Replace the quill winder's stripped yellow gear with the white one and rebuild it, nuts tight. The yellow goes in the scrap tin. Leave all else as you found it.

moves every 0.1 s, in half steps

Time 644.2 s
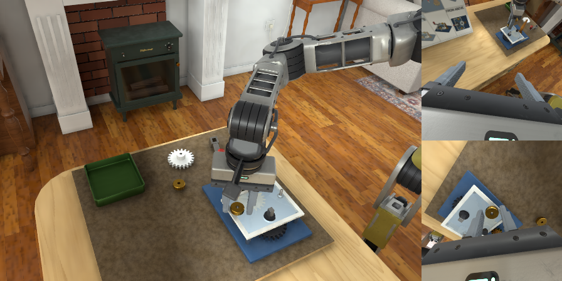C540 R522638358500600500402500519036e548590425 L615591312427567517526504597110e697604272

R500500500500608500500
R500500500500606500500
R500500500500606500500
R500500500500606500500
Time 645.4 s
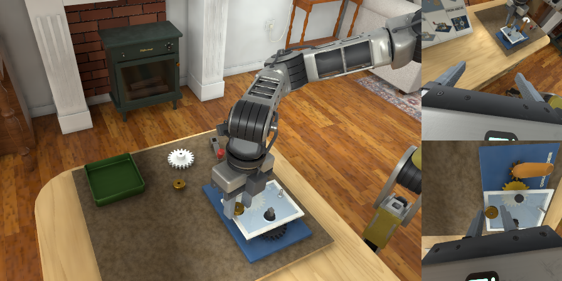C540 R522638358500600500585500553036e550596423 L615591312427567517526504597110e697604272

R500500500500606500500
R500500500499600498500
R500500500499564498500
hold
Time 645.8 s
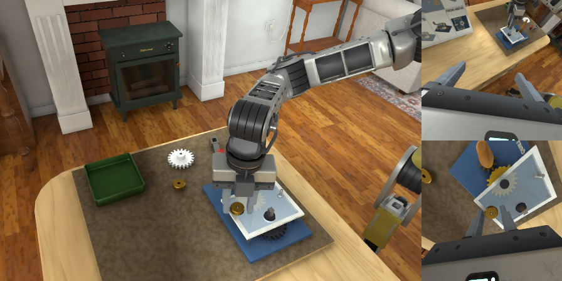C540 R522638358500600500600500498036e552600422 L615591312427567517526504597110e697604272

hold
hold
R500500500500484500464
R500500500500464500500
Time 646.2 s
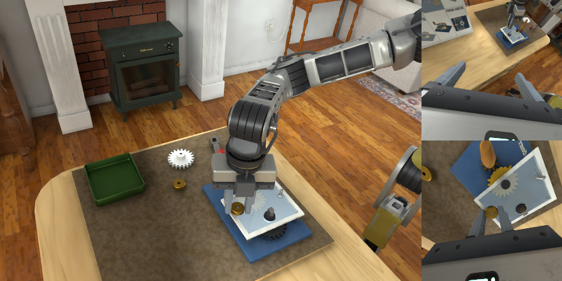C540 R522638358500600500600500506027e552599422 L615591312427567517526504597110e697604272

R500500500500436500500
R500500500501410502500
R500500500501396502500
R500500500500394500500
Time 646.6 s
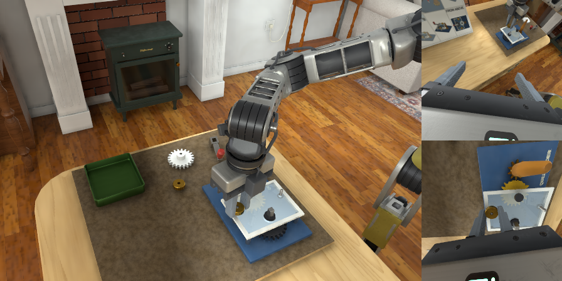C540 R522638358500600500574500567027e551597423 L615591312427567517526504597110e697604272

R500500500500394500500
R500500500500394500500
R500500500500394500500
R500500500500394500500
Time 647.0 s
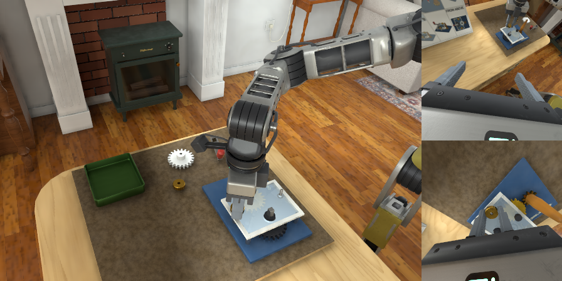C540 R522638358500600500515500599027e550594424 L615591312427567517526504597110e697604272

R500500500500394500500
R501500497500394500500
R501500497500394500500
R501500497500394500500
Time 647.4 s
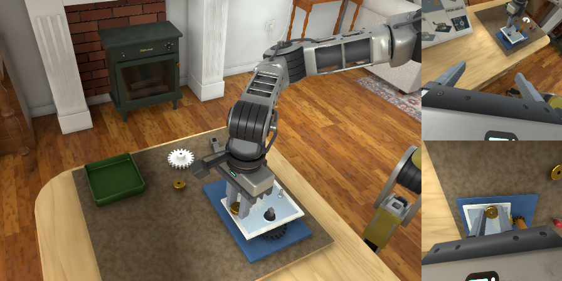C540 R522638358500600500433500574027e549592424 L615591312427567517526504597110e697604272

R501500497500394500500
R501500497500392500500
R501500497498392501500
R501500497498394501500
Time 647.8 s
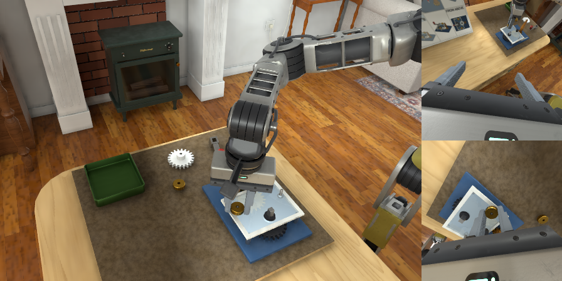C540 R522638358500600500400500504027e548590425 L615591312427567517526504597110e697604272

R501500497500394500500
R501500497500394500500
R502500499500394500500
R502500499500394500500
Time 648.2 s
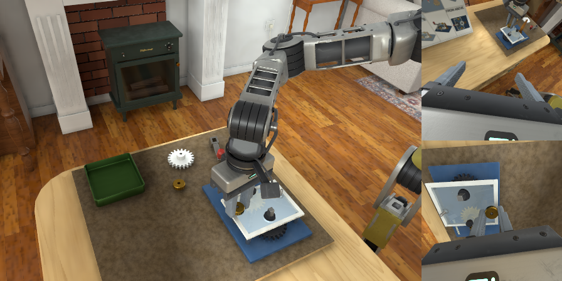C540 R522638358500600500426500432027e548588425 L615591312427567517526504597110e697604272

R502500499500394500500
R502500499500394500500
R502500499500392500500
R502498499500392500500
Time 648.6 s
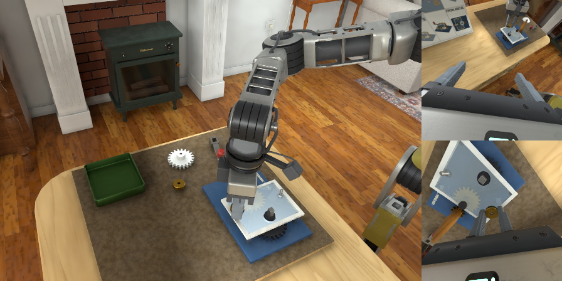C540 R522638358500600500487500401027e547587425 L615591312427567517526504597110e697604272

R502498499500394500500
R502498499500394500500
R502498499500394500500
R502498499500402500500
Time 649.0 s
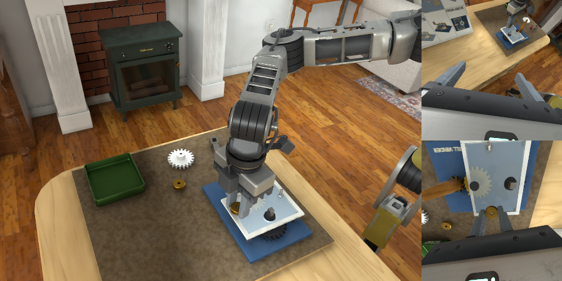C540 R522638358500600500568500427027e547585426 L615591312427567517526504597110e697604272

R502498499500438500500
R502498499500476500500
hold
hold
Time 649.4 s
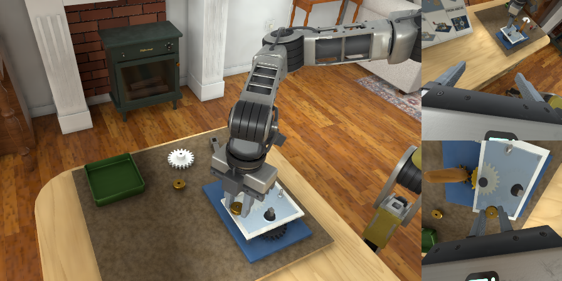C540 R522638358500600500581500441027e547585426 L615591312427567517526504597110e697604272

R502498499499516498510
R502498499499536498500
R502500499500566500500
R500500500500592500500
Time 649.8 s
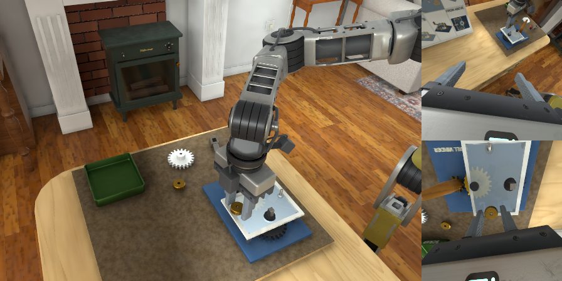C540 R523638358500600500555500416037e547585426 L615591312427567517526504597110e697604272

R498500501500604500500
R499500503500606500500
R500500500500606500500
R500500500500606500500
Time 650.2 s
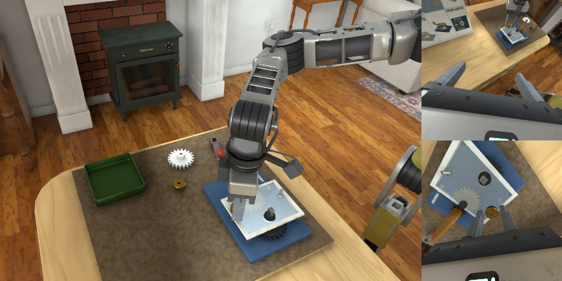C540 R522638358500600500479500402037e547586426 L615591312427567517526504597110e697604272

R500500500500606500500
R500500500500606500500
R500500500500606500500
R500500500500606500500
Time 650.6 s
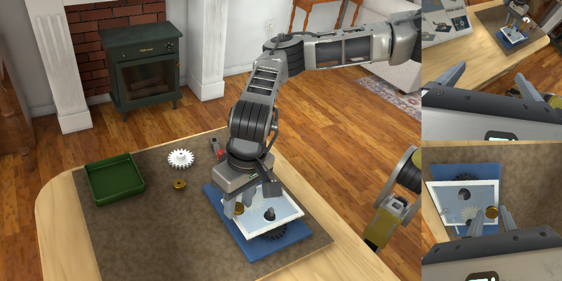C540 R522638358500600500422500438037e548588425 L615591312427567517526504597110e697604272

R500500500500606500500
R500502500500606500500
R500500500500606500500
R500500500500606500500
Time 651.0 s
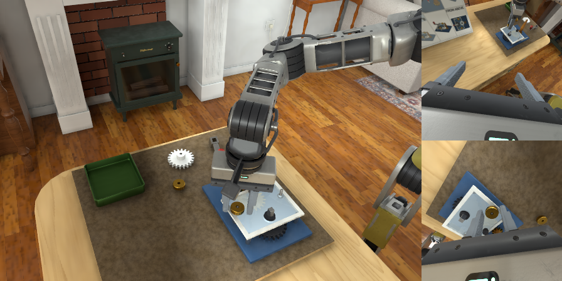C540 R522638358500600500401500512037e548590425 L615591312427567517526504597110e697604272

R500500500500606500500
R500500500500604500500
R500500500500604500500
R500500500500606500500
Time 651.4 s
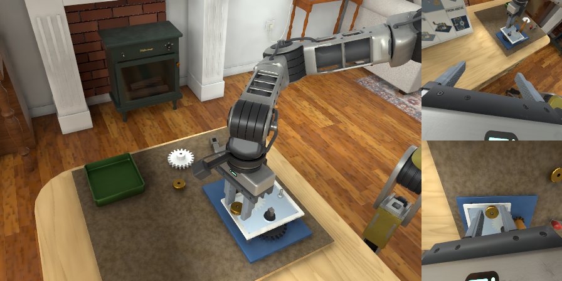C540 R522638358500600500446500584037e549591424 L615591312427567517526504597110e697604272

R500500500500606500500
R500500500500606500500
R500500500500606500500
R500500500500606500500
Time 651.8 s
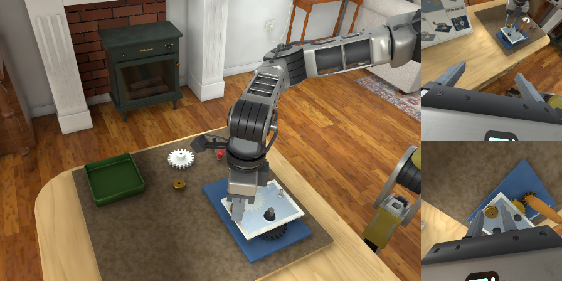C540 R522638358500600500522500598037e549593424 L615591312427567517526504597110e697604272

R502500499500606500500
R502500499500606500500e506520494
R500500500500606500500
R500500500500606500500
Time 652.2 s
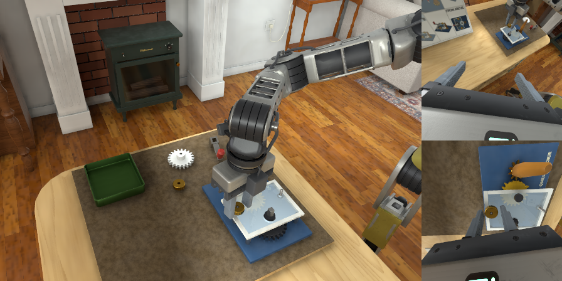C540 R522638358500600500585500553037e550597423 L615591312427567517526504597110e697604272

R500500500500606500500
R500500500500598500500
R500502500499562498500
hold
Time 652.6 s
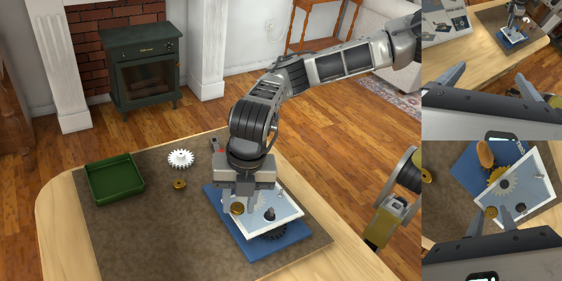C540 R522638358500600500600500499037e551599422 L615591312427567517526504597110e697604272

R500500500
hold
R500498500500498500464
R500500500500486500500
R500500500501466502500
